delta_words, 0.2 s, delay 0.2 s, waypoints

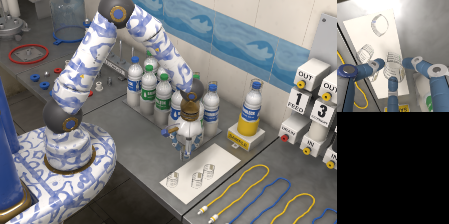R 95 915 948, -1 100 0, -3 0 100, 34, tips 0 -24 147, 23 13 147, -20 12 147. Base. Camera 1027, 2 62 78, 100 -4 0

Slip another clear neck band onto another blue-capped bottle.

R right 1 up 50 away 24 tipaway 0 close 15t500502500i498499500m502498499 B500500500
